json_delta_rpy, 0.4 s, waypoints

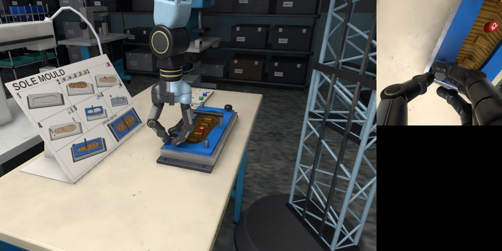R 627 95 77, 0 -1 -100, -98 20 0, 27, tips 0 -23 174, 30 -5 168, 0 28 178, -30 6 174. Camera 773 835 454, -23 -88 -42, -97 26 0

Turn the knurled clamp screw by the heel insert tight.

{"arm": {"position": {"x": -1.7, "y": 1.3, "z": -1.3}, "rotation": {"roll": 0.2, "pitch": 0.2, "yaw": 0.4}, "grip": 0.43, "thumb": {"thumb_x": 0.0, "thumb_y": -22.0, "thumb_z": 1.8}, "index": {"index_x": 0.0, "index_y": 53.9, "index_z": 9.8}, "middle": {"middle_x": 0.0, "middle_y": 18.4, "middle_z": 0.1}, "ring": {"ring_x": 0.0, "ring_y": 33.4, "ring_z": 4.4}}}
